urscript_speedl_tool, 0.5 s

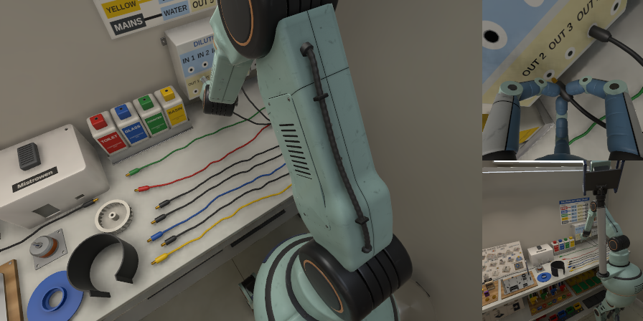R -96 565 637, -16 59 79, 60 70 -40, 13, tips 0 -13 132, 14 6 132, -14 6 132. Base. Head -32 58. Camera 695, 0 85 53, 100 0 0

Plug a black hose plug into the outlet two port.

speedl(in_tool([0.000, -0.021, 0.017, 0.11, 0.02, 0.02]), a=5)
rq_move(255)
set_thumb([0.000, 0.000, 0.000])
set_index([0.000, 0.002, -0.002])
set_middle([0.000, 0.000, 0.000])
set_base([0.000, 0.000, 0.000])
set_head([0.00, 0.00])
